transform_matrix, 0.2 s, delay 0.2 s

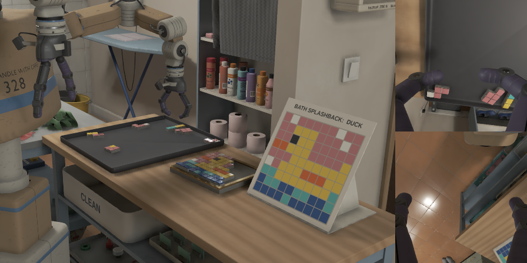R 336 -268 358, 0 0 -100, 0 100 0, 126, tips 0 -74 146, 0 74 147. L 372 456 116, 0 0 -100, -91 41 0, 41, tips 0 29 130, 0 -29 131. Base. Camera 943 -1324 688, -25 91 -32, 96 27 1
right matrix: -1.000 0.000 -0.002 0.336 0.000 1.000 -0.001 -0.268 0.002 -0.001 -1.000 0.358; gripper: 0.126; thumb: 0.000 -0.074 0.146; index: 0.000 0.074 0.147
left matrix: -0.409 -0.912 0.001 0.372 -0.912 0.409 -0.003 0.456 0.002 -0.002 -1.000 0.116; gripper: 0.041; thumb: 0.000 0.029 0.130; index: 0.000 -0.029 0.131
base: 0.000 0.000 0.000

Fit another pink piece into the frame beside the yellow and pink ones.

right matrix: -1.000 0.000 -0.003 0.336 0.000 1.000 0.000 -0.268 0.003 0.000 -1.000 0.358
left matrix: -0.597 -0.802 0.002 0.390 -0.802 0.597 0.002 0.546 -0.003 -0.001 -1.000 0.114; gripper: 0.042; thumb: 0.000 0.030 0.130
